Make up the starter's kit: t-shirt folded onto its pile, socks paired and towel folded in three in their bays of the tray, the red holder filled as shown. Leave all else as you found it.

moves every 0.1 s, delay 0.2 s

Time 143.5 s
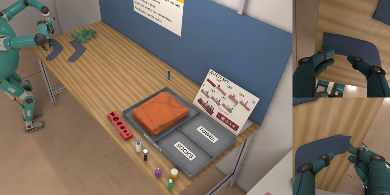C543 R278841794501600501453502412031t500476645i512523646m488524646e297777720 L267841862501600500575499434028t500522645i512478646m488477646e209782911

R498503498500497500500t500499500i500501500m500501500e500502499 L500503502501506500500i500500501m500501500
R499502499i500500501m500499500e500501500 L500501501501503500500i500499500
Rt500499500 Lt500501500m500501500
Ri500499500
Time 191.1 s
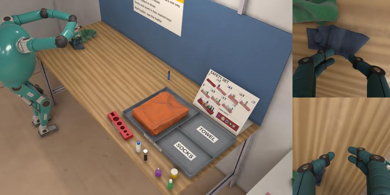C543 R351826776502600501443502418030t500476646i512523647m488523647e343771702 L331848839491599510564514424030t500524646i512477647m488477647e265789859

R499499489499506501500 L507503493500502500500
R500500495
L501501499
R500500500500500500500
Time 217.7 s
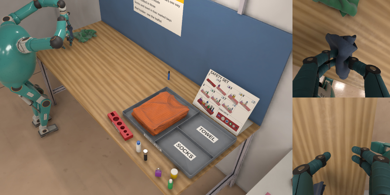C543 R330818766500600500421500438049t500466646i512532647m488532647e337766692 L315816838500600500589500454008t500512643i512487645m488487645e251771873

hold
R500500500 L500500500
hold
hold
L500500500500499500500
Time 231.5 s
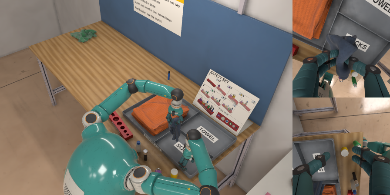C543 R559818463500600500421500439050t500466646i512533647m488532647e566766389 L546816535500600500589500454008t500512643i512487645m488487645e481771571

B500481500
B500482500
B500484500
B500486500
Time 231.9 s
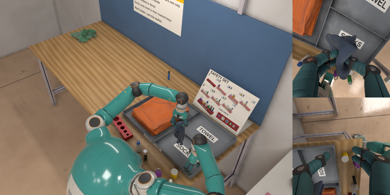C543 R565818456500600500421500439050t500466646i512533647m488532647e572766382 L552816527500600500589500454008t500512643i512487645m488487645e487771564

B500487500
B500489500
B500491500
B500492500
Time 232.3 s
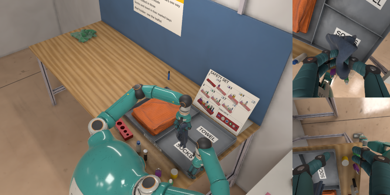C543 R569818451500600500421500439050t500466646i512533647m488532647e576766376 L556816522500600500589500454008t500512643i512487645m488487645e491771559

B500494500
B500496500
hold
hold
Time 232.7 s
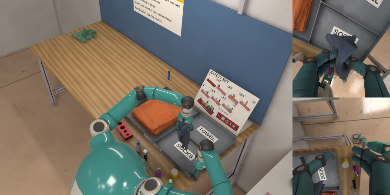C543 R572818448500600500421500439050t500466646i512533647m488532647e578766374 L558816519500600500589500454008t500512643i512487645m488487645e493771556

hold
hold
hold
hold
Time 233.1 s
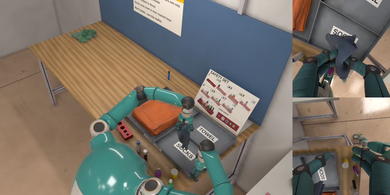C543 R572818448500600500421500439050t500466646i512533647m488532647e578766373 L558816519500600500589500454008t500512643i512487645m488487645e494771555

hold
hold
hold
hold
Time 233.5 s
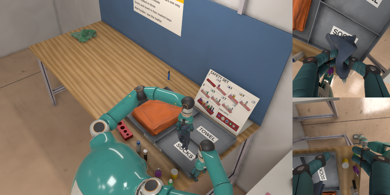C543 R572818448500600500421500439050t500466646i512533647m488532647e578766373 L558816519500600500589500454008t500512643i512487645m488487645e494771555

hold
hold
hold
hold
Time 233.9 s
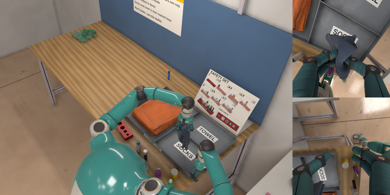C543 R572818448500600500421500439050t500466646i512533647m488532647e578766373 L558816519500600500589500454008t500512643i512487645m488487645e494771555

L500503500500502500500
L501506500500504500500
L501509501500505500500
L501512501500507500500
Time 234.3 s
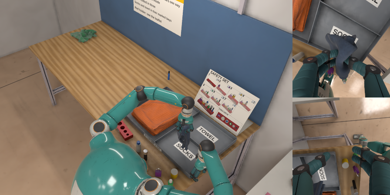C543 R572818448500600500421500439050t500466646i512533647m488532647e578766373 L558817519500600500588500452008t500512643i512487645m488487645e494772556

L501514501500509500500
L502514501500509500500
L502514500500509500500
L501514500500509500500
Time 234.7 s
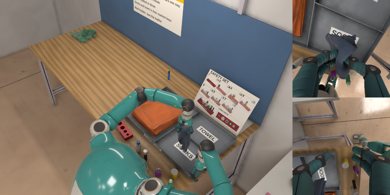C543 R572818448500600500421500439050t500466646i512533647m488532647e578766373 L559821520500600500582500443008t500512643i512487645m488487645e494774556

L500514500500509500500
L501514500500509499500
L501515499500508499500
L500515499500506500500
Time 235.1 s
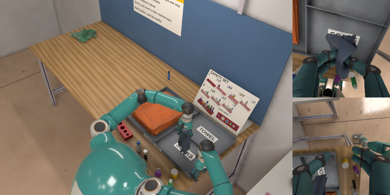C543 R572818448500600500421500439050t500466646i512533647m488532647e578766373 L559827520500600500574500433008t500512643i512487645m488487645e495778557

L500514499500506500500
L501514499500506500500
L501515499500506500500
L502514498500505500500
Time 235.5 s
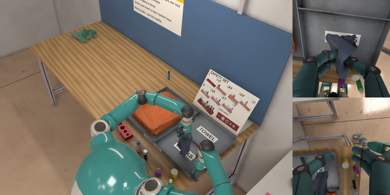C543 R572818448500600500421500439050t500466646i512533647m488532647e578766373 L559834519500600500566500425008t500512643i512487645m488487645e495781557

L503512496500503500500
L504511494
L505512493
L506512493
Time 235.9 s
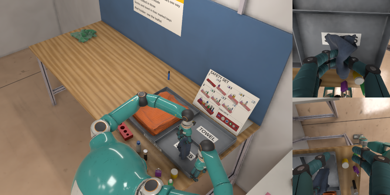C543 R572818448500600500421500439050t500466646i512533647m488532647e578766373 L560840518500600500561500421008t500512643i512487645m488487645e496785557

L506511493
L505511493
L504511494
L504509495
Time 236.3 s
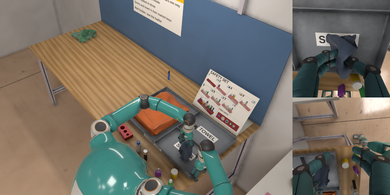C543 R572818448500600500421500439050t500466646i512533647m488532647e578766373 L563845515500600500561500421008t500512643i512487645m488487645e498787554

L503507496
L502505497
L501503499
hold
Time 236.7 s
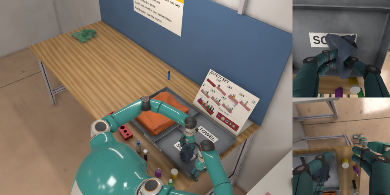C543 R572818448500600500421500439050t500466646i512533647m488532647e578766373 L564849513500600500561500421008t500512643i512487645m488487645e500790552

hold
hold
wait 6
L499501501498500499500
L498503503496500497500
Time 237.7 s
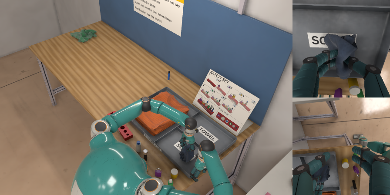C543 R572818448500600500421500439050t500466646i512533647m488532647e578766373 L565850512500600500561500421008t500512643i512487645m488487645e501790552

L496505505494501495500
L496505505492501494500
L495505506492500494500
L494505508492500494500
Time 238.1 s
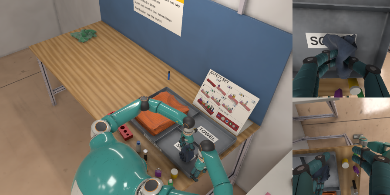C543 R572818448500600500421500439050t500466646i512533647m488532647e578766373 L564851513504600495560493421008t500512643i512487645m488487645e497792556

L494504508492500494500
L494504508493500495500
L494504508493500495500
L494504508492500494500
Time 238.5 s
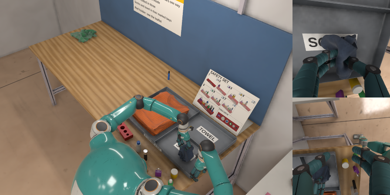C543 R572818448500600500421500439050t500466646i512533647m488532647e578766373 L562853516513598483559478422008t500512643i512487645m488487645e489796564

L493504508492500494500
L493505508492500494500i500514495
L494506507491500493500
L495506506491500493500
